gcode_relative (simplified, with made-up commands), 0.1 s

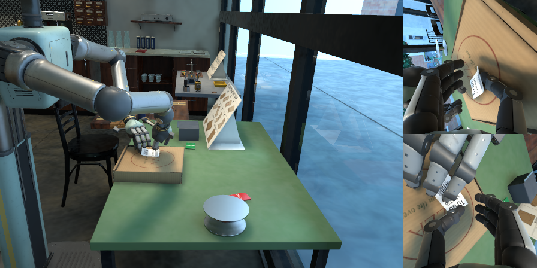R 497 78 900, -10 62 -78, 46 72 51, 19, tips 0 -19 145, 23 18 147, 0 18 147, -23 18 147. L 424 65 884, 42 -74 -53, -25 47 -85, 31, tips 0 29 144, 23 -19 146, 0 -20 147, -23 -20 147. Base. Camera 564 -1242 1459, 8 93 -36, 100 -7 4

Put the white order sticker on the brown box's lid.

T1 G91 G1 X0.0 Y0.0 Z0.0 A0.0 B0.0 C0.0 S19.5
T2 G91 G1 X0.0 Y0.0 Z0.0 A0.0 B0.0 C0.0 S31.0
T2 M100 (thumb) 0.0 -1.3 0.0
